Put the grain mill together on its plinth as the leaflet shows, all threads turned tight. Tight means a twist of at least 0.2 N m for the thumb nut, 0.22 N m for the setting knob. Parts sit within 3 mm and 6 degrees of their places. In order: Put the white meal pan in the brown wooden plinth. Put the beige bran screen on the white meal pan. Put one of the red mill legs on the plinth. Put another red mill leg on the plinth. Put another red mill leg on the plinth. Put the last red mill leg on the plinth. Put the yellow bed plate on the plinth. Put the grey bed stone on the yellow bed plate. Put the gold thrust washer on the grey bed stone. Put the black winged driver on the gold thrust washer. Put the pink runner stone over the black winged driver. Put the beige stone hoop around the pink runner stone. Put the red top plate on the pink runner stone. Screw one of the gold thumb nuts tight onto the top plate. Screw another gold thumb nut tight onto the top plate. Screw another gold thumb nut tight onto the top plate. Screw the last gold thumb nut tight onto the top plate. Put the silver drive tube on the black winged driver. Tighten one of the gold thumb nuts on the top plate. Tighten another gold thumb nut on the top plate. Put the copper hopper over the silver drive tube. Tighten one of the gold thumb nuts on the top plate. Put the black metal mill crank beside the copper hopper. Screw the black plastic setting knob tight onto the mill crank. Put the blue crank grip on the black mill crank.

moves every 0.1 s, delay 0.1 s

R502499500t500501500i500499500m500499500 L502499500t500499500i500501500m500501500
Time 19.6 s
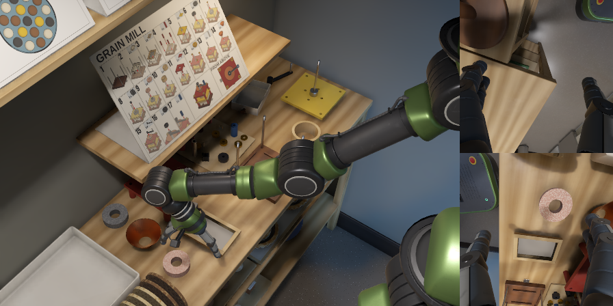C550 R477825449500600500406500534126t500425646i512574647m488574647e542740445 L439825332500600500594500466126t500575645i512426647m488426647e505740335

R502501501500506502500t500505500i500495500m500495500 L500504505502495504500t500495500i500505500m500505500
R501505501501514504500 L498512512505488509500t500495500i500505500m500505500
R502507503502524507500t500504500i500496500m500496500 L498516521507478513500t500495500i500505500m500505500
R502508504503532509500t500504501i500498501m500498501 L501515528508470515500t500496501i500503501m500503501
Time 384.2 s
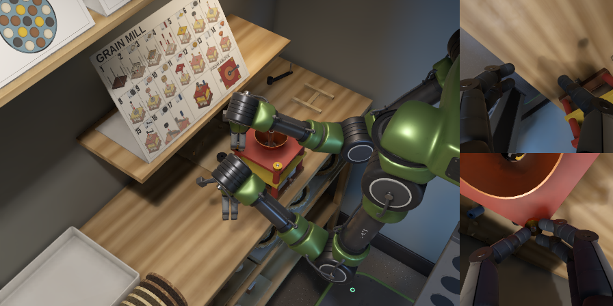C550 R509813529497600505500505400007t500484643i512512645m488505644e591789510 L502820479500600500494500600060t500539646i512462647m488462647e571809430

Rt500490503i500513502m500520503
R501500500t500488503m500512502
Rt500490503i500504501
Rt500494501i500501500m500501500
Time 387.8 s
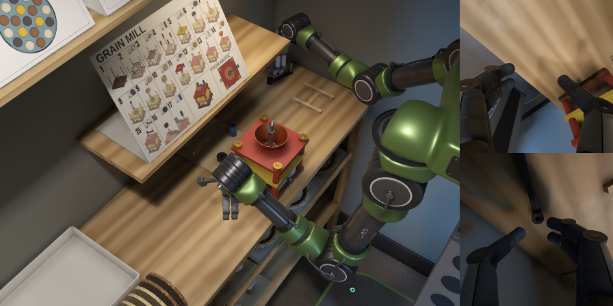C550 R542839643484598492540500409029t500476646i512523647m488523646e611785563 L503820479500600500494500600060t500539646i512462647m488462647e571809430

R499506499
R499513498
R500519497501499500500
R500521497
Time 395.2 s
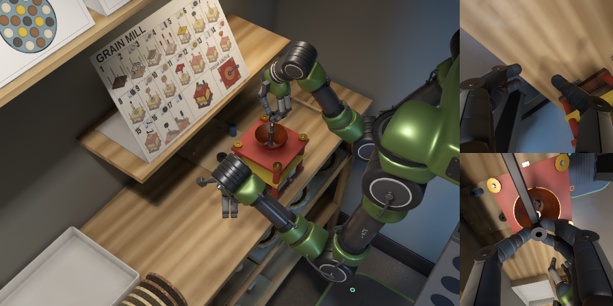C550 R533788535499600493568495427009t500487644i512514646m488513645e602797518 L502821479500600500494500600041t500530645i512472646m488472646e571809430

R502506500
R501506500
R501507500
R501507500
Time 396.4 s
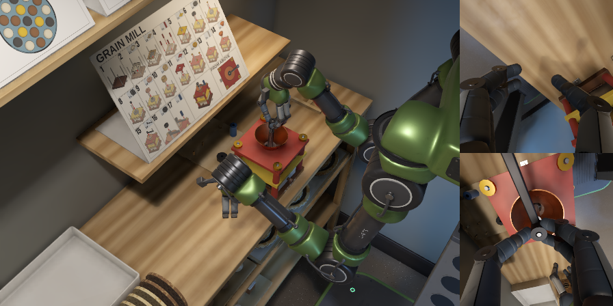C550 R533795535499600492568495426009t500487644i512514646m488513645e607799518 L502820479500600500494500600041t500530645i512472646m488472646e571809430

Ri500476487
hold
R502503500
R502509500
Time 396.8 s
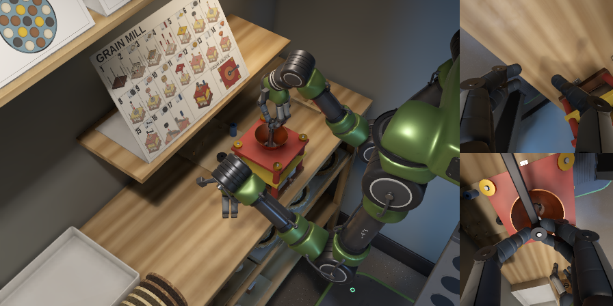C550 R533795535499600492568495426009t500487644i512514646m488512645e607799518 L502820479500600500494500600041t500530645i512472646m488472646e571809430

R502512500
R501512500t500518492i500480490m500485494
R501507500t500508497i500491496m500494498
Rt500499500i500501500m500501500
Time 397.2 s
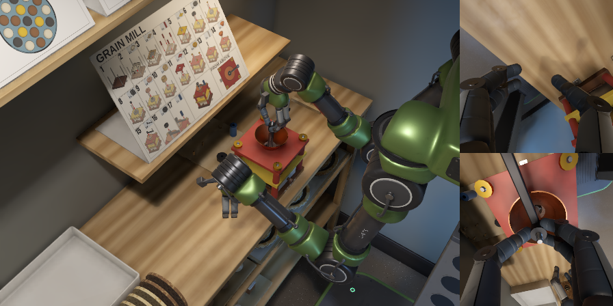C550 R533799535499600492568495426009t500487644i512514646m488513645e609800517 L502820479500600500494500600041t500530645i512472646m488472646e571809430

Rt500498500i500502500m500502500
Rt500497500i500503500m500503500
Rt500497500i500503500m500503500
Rt500497500i500503500m500503500
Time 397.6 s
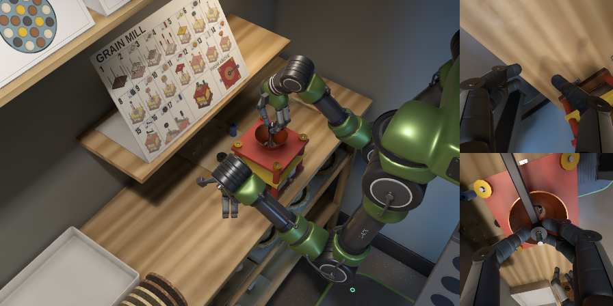C550 R533800535499600492568495426016t500483644i512517646m488516645e610800517 L502820479500600500494500600041t500530645i512472646m488472646e571809430

Rm500503500
hold
Rt500499500i500501500
Rt500498500i500501500m500502500
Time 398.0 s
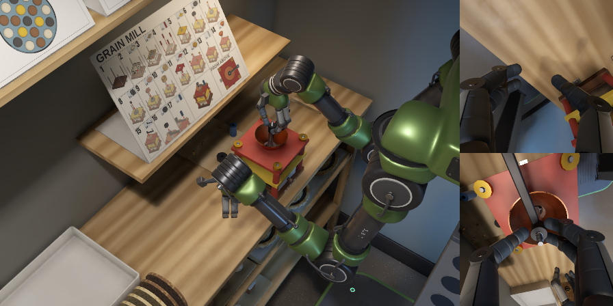C550 R533800535499600493568495426022t500480645i512520646m488519646e610800517 L502820479500600500494500600041t500530645i512472646m488472646e571809430

Rt500497501i500502500m500502501
Rm500502501
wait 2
R503486500500499501500t500499500 L497503507495509502500
R506472502499499503500t500496500i500504500m500504500 L492508515490518505500
R515461511497497509500 L487513523485528509500
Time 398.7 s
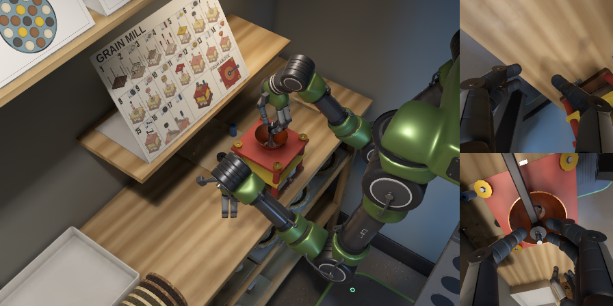C550 R534798535499600492568495427026t500478645i512521646m488521646e609800517 L502821480499600497498503600041t500530645i512472646m488471646e570808430

R525461523494497515500i500503500 L485515528483534512500
R535469538491498518500 L484516530483537515500
R540480550488500518500 L485516530484539516500
R541495556487502516500 L485515528486539516500
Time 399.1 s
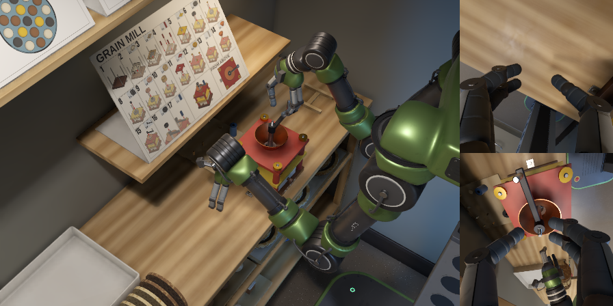C550 R541786543483597485570501429033t500474645i512525646m488525647e611800522 L496827488481596482534524591041t500530645i512472646m488471646e564807437

R540510558486504514500 L485514526487540516500
R535526554487506512500 L485513524489540516500
R528537551488508512500 L485511522490541515500
R521545546490510511500 L485510520492542514500
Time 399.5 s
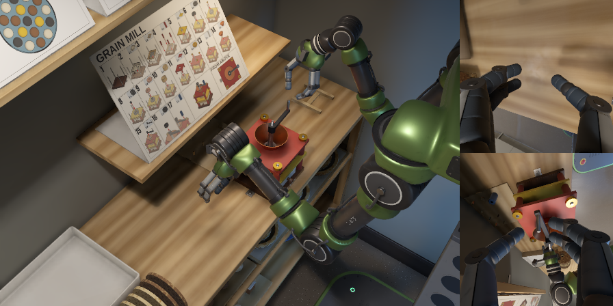C550 R553790562467590471567501425033t500474645i512525646m488525647e625805530 L490831497455588483564545563041t500530645i512472646m488471646e563806442

R515548542492511510500 L486508518492542513500
R510543534494510508500 L487507516492543512500
R507533526496508506500 L489506515492543511500
R504520515498505504500 L490505514492543510500
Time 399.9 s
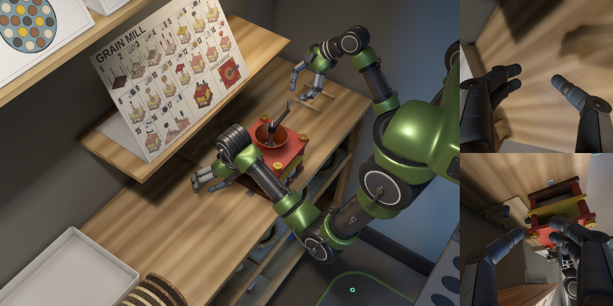C550 R557805576454582467558500418033t500474645i512525646m488525647e638808526 L484834504438579501577560522041t500530645i512472646m488471646e564806442

L491503513492543509500
L492502512491543508500
L493501512490543507500
L495501512489543507500
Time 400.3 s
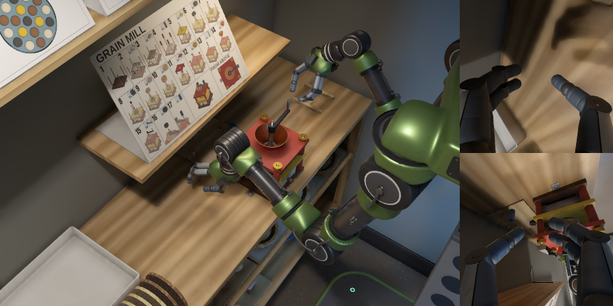C550 R558808579451581467555500417033t500474645i512525646m488525647e641809524 L481835509437573525570568478041t500530645i512472646m488471646e565806442

L497500512488543507500
L499499512487542508500
L501498513486542508500
L502498513486541509500
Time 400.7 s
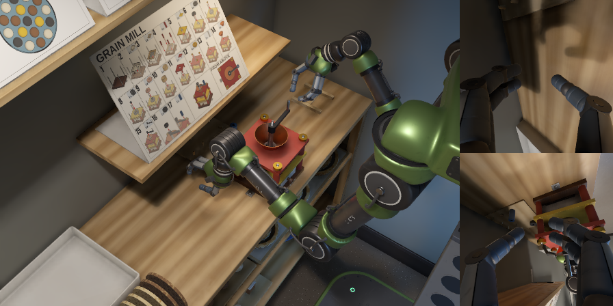C550 R558808578451581468555500416033t500474645i512525646m488525647e641809524 L480835514448574544543567439041t500530645i512472646m488471646e563805443

L503499514485541510500
L503499514485540512500
L503498515485540513500
L503498516485540515500
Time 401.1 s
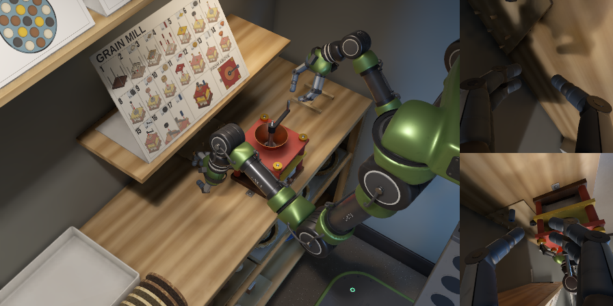C550 R558808578451581468555500416033t500474645i512525646m488525647e641809524 L481835519463577552501557418041t500530645i512472646m488471646e561804446

L503498517485539516500
L502498518485539517500
L501497520486538518500
L500497522487539519500
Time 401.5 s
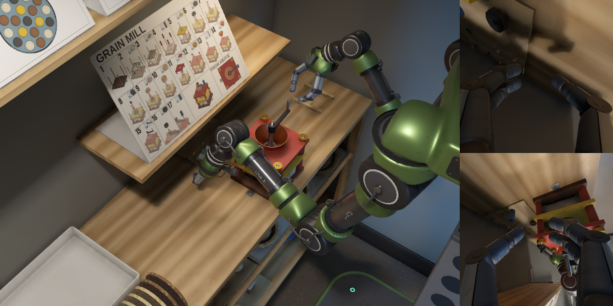C550 R558808578451581468555500416033t500474645i512525646m488525647e641809524 L481835525473580553454538420041t500530645i512472646m488471646e562804448

L499497524488539519500
L498497525489539520500
L499497526490538520500
L501498526491539519500
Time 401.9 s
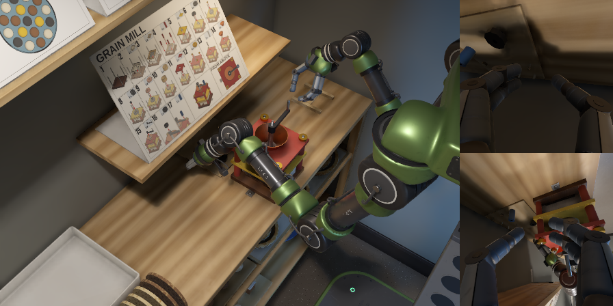C550 R558808578451581468555500416033t500474645i512525646m488525647e641809524 L481834535480583552414510450041t500530645i512472646m488471646e562803449

L504499526491539519500
L507500525492540517500
L511502522491541515500
L516504518489541512500
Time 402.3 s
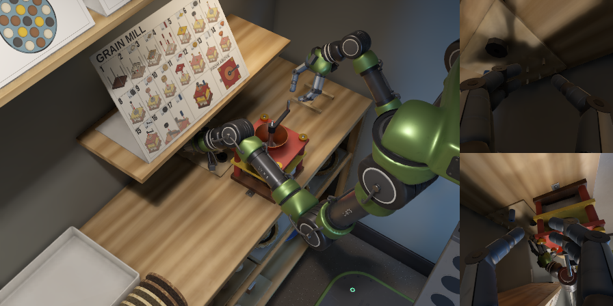C550 R558808578451581468555500416033t500474645i512525646m488525647e641809524 L482834542486585551401491489041t500530645i512472646m488471646e562803450

L520507513486540508500
L523510509483536504500
L523512505482532501500
L521512502482525499500
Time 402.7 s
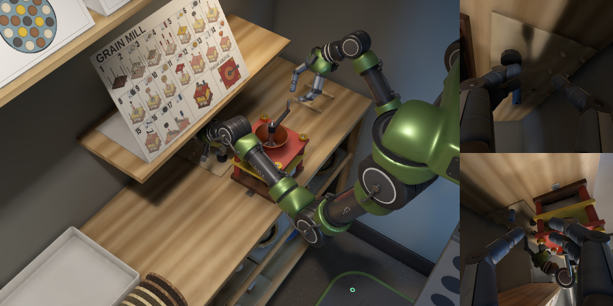C550 R558808578451581468555500416033t500474645i512525646m488525647e641809524 L489837547499592540407485535041t500530645i512472646m488471646e561802452

L518513500483519498500
L515513499484514497500
L513513498486510497500
L509509498491507498500
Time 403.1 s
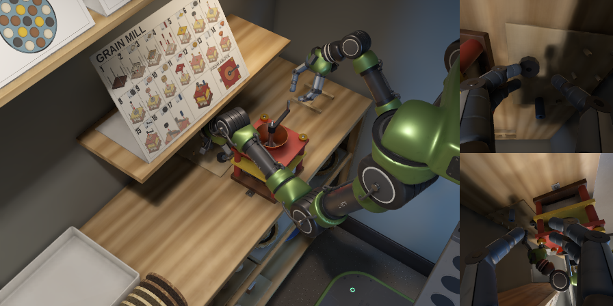C550 R558808579451581468555500416033t500474645i512525646m488525647e641809524 L495842547509598520417496556041t500530645i512472646m488471646e558799457

hold
L502501499
hold
hold
hold
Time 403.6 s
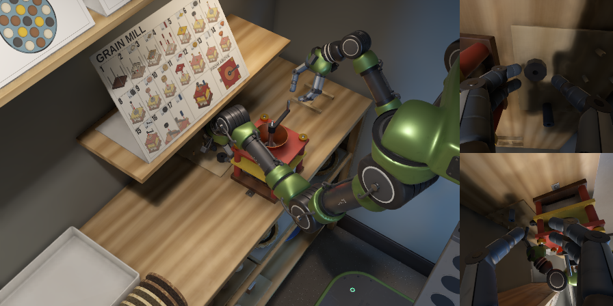C550 R558808579451581468555500416033t500474645i512525646m488525647e641809524 L497844547511598514420500560041t500530645i512472646m488471646e557798460

L500499499
R500499498 L499499498
R499499498
hold
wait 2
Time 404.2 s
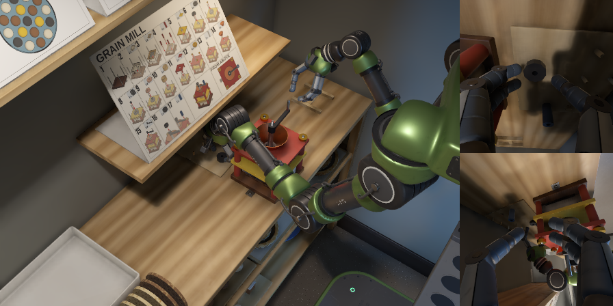C550 R558808578451581468555500416033t500474645i512525646m488525647e641809524 L497844546511598514420500560041t500530645i512472646m488471646e557798460

L500505499500499500500
L500510499
L501513499
L501512499t500496500i500504500m500504500
Li500505500m500505500
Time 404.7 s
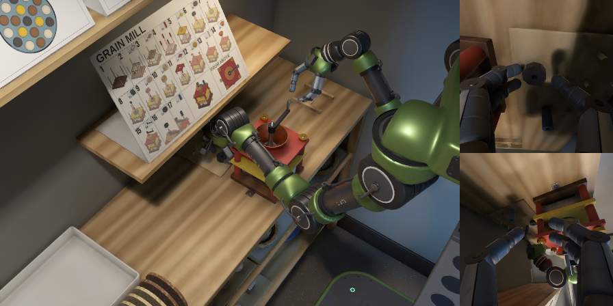C550 R558808578451581468555500416033t500474645i512525646m488525647e641809524 L497847547511598514420500559041t500530645i512472646m488471646e557798459

L500503499500500501500t500496500
Lt500496500i500505500m500505500
Lt500496500i500505500m500505500
Lt500496500m500505500
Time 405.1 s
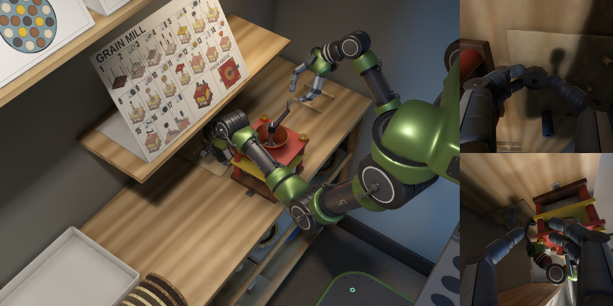C550 R558808578451581468555500416033t500474645i512525646m488525647e641809524 L497849546510599514420500559032t500525645i512477646m488476646e557798459

Lt500501500i500505500m500499500
Lt500498499i500501499m500502499
Lt500493498i500504499m500505499
Lt500489497i500505498m500507498
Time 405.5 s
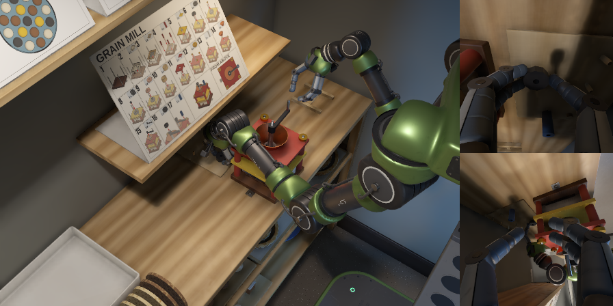C550 R558808578451581468555500416033t500474645i512525646m488525647e641809524 L497849546510599514420500559029t500525645i512480647m488478647e557798459

Lt500492498i500505499m500506499
L501495499
L500492499501499500500i500506498m500507498
L498490501503497500500
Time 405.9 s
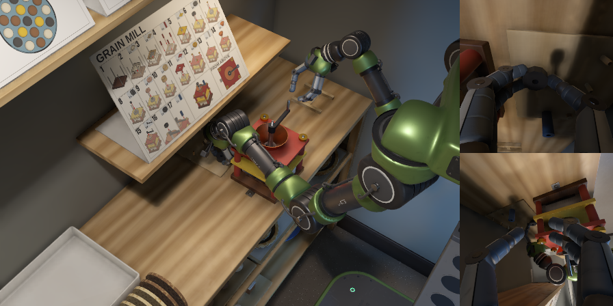C550 R558808578451581468555500416033t500474645i512525646m488525647e641809524 L497848546510599514420500559027t500523645i512479647m488478647e557798459

L495490502507494500500t500493498
L492489503511489500500
L489488504515483501500t500492498
L487484506519477501500
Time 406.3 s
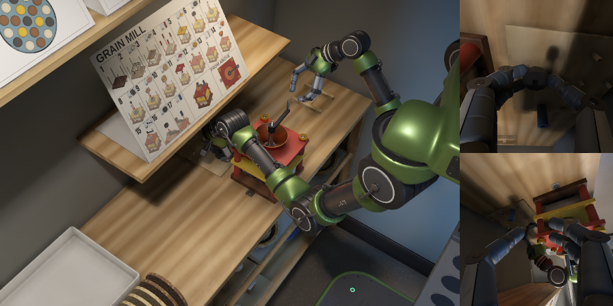C550 R558808578451581468555500416033t500474645i512525646m488525647e641809524 L495845547509597520416496554027t500523645i512480646m488478647e558799458

L485478507521472502500m500508498
L485469506522468503500i500506498
L488463504521465504500t500491497i500507498
L494455499520463505500t500490497m500509497
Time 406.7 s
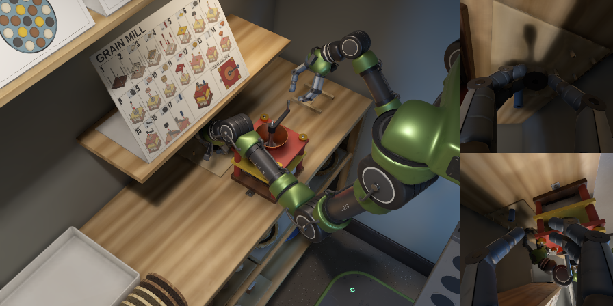C550 R558808578451581468555500416033t500474645i512525646m488525647e641809524 L489837550495589545403484520027t500523645i512480646m488478647e562802453

L502449492519462506500
L512446484516464506500
R501499499 L521447476512469505500
L530449470506476502500
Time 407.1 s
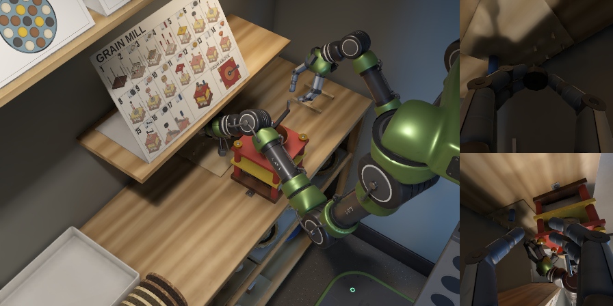C550 R558808578451581468555500416033t500474645i512525646m488525647e641809524 L489823549471579555404479480026t500523645i512480646m488479646e567804451

L536453466500485499500
L541457465494495495500
L544460467489506492500
L546461471485517489500
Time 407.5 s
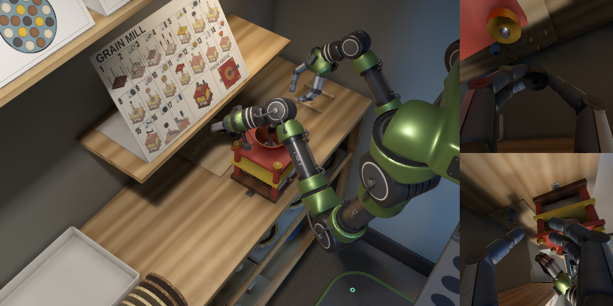C550 R558808578451581468555500416033t500474645i512525646m488525647e641809524 L499806539459576550411479459026t500523645i512480646m488479646e572806448

L546461476482526488500
L542462484481533488500
L537465492481538490500
L533470499481541492500
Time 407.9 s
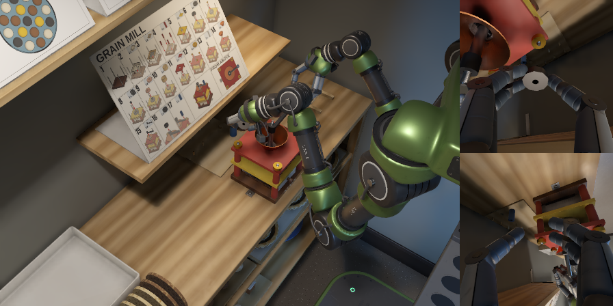C550 R558808578451581468555500416033t500474645i512525646m488525647e641809524 L515794530480588542402485484026t500523645i512480646m488479646e571804451

L531476505482542494500
L530483509484541496500
L530492512486538498500
L525502511490531499500
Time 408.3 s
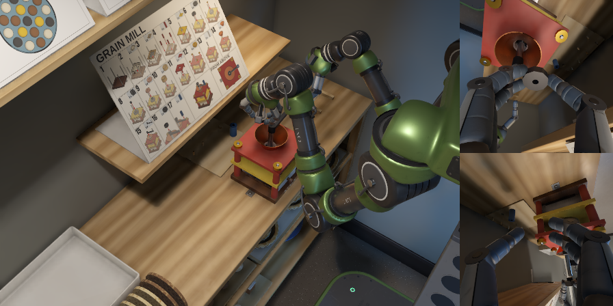C550 R558808578451581468555500416033t500474645i512525646m488525647e641809524 L526786531503597526405495532026t500523645i512480646m488479646e565799462

L519509508493522500500
L511509503
L505506500499505500500
L501502499
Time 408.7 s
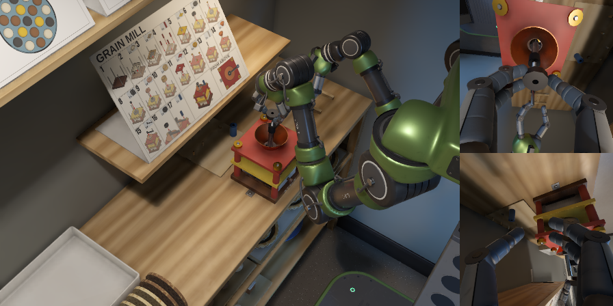C550 R558808578451581468555500416033t500474645i512525646m488525647e641809524 L533787534510599514419500558026t500523645i512480646m488479646e565798465

L500500499
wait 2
L500499498
L500499497499500500500
L500501496
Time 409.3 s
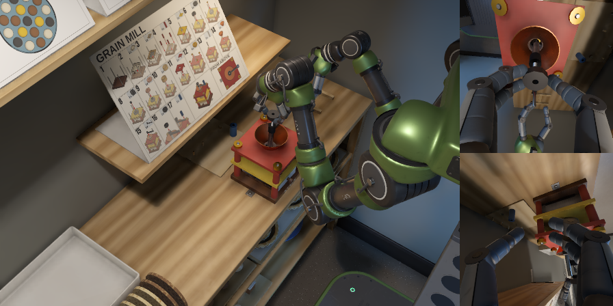C550 R558808578451581468555500416033t500474645i512525646m488525647e641809524 L533788534510599514419500559026t500523645i512480646m488479646e566798465

L500503497
L500505498
L500506498
L500507498
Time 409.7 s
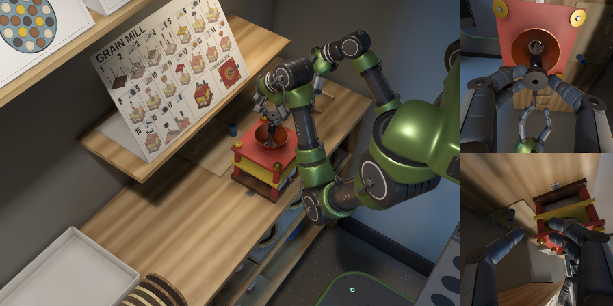C550 R558808578451581468555500416033t500474645i512525646m488525647e641809524 L533789534510599513419500559026t500523645i512480646m488479646e566798464

L501507499
L500499499
hold
hold
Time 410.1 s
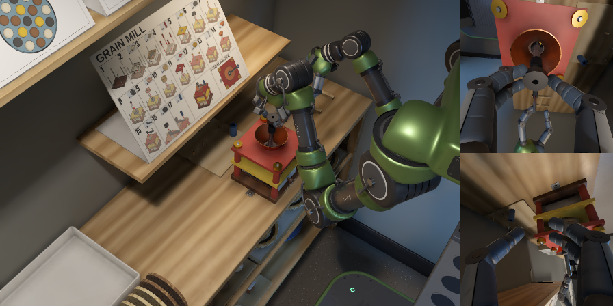C550 R558808578451581468555500416033t500474645i512525646m488525647e641809524 L533791534510599513419500559026t500523645i512480646m488479646e566799463

L500498498
hold
hold
hold
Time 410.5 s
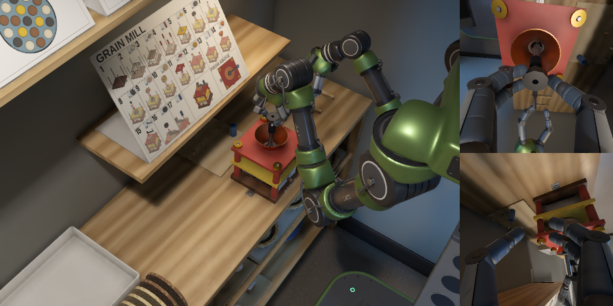C550 R558808578451581468555500416033t500474645i512525646m488525647e641809524 L533790534510599513419500559026t500522645i512480646m488478646e566799463

hold
L500500497
L500501497
L501501497
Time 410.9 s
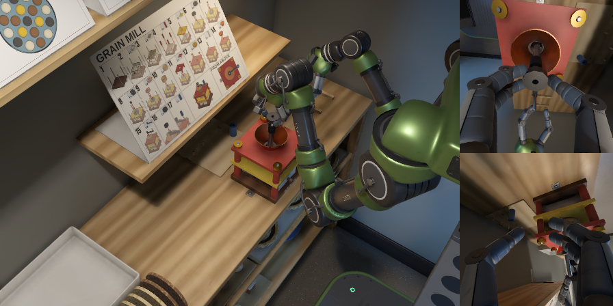C550 R558808578451581468555500416033t500474645i512525646m488525647e641809524 L533790533510599513419500559026t500522645i512480646m488478646e566799463

L502501499
L502501500
L501501501
L500500501
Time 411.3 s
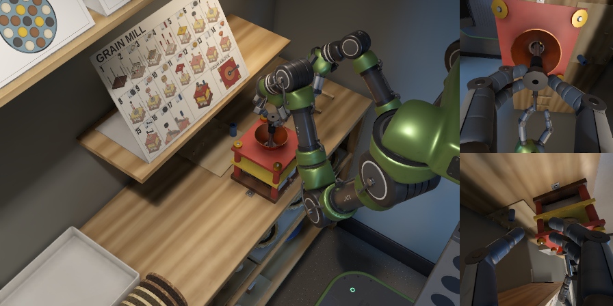C550 R558808578451581468555500416033t500474645i512525646m488525647e641809524 L533790534510599513419500559026t500523645i512480646m488478646e566799463

L498499500
L498500499
L498501497
L499501496
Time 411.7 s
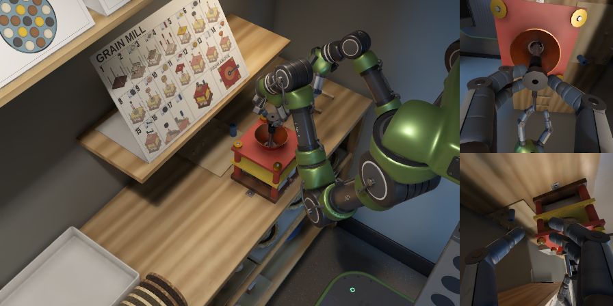C550 R558808578451581468555500416033t500474645i512525646m488525647e641809524 L533791534510599513419500559026t500522645i512480646m488478646e566799463

L500501497
L501502498
L501501499
hold
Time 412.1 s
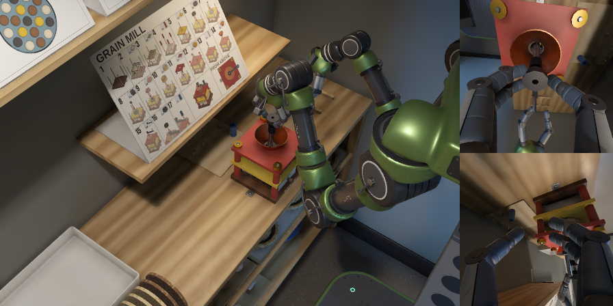C550 R558808578451581468555500416033t500474645i512525646m488525647e641809524 L533791534510599513419500559026t500522645i512480646m488478646e566799463

hold
L500500499
L500502499
L500505499
L501506498
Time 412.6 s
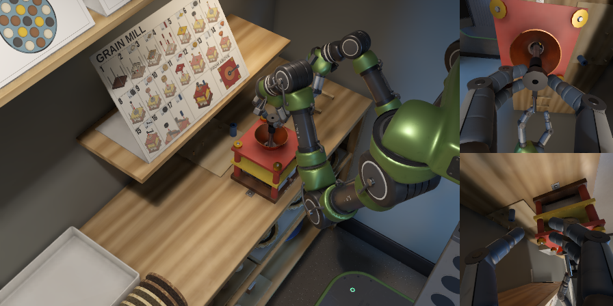C550 R558808578451581468555500416033t500474645i512525646m488525647e641809524 L533792534510599513419500559026t500522645i512480646m488478646e566799462

L501505498
hold
hold
R503491488497500504500t500501500i500499500m500499500
R505482476494500509500
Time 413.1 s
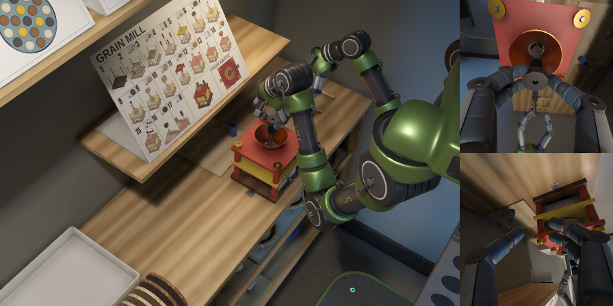C550 R558808578451581468555500416033t500474645i512525646m488525647e641809524 L533793534510599513419500559026t500522645i512480646m488478646e567800461

R507475464492500513500
R506472460491500514500
R502476463492500512500
R498482471494500509500
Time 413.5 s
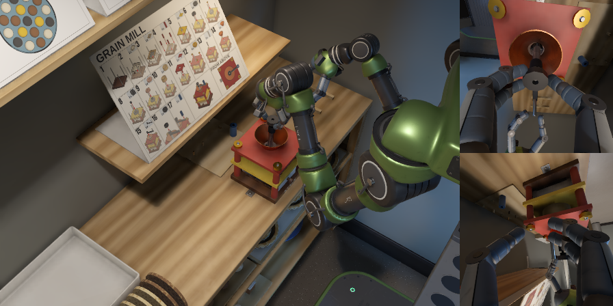C550 R559801569442572462555500416032t500475645i512524646m488524646e645809518 L533793534510599513419500559026t500522645i512480646m488478646e567800461

R496490481
hold
R499498496499499501500
hold
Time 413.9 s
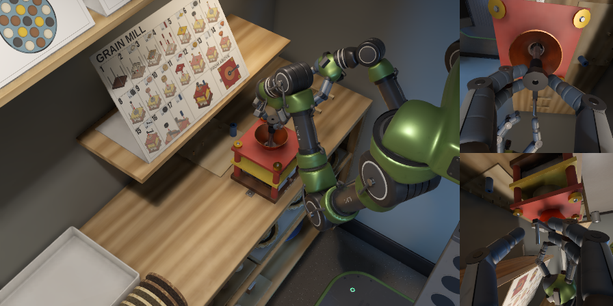C550 R558797562436565459555500416032t500475645i512524646m488524646e648810515 L533793534510599513419500559026t500522645i512480646m488478646e567800461

hold
hold
R496499496 Lt500495499i500504499m500505499
R492499493 L500501499499500501500t500499500i500501500m500501500
